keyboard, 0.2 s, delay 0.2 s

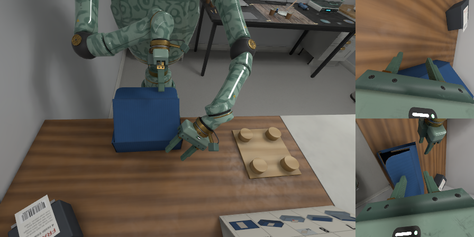R -28 385 436, 6 76 -64, 7 -64 -76, 45. L 38 519 250, -59 73 -34, -80 -58 15, 60. Base. Camera 1395, 7 79 61, 100 -8 0

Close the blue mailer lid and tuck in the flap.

L> f1
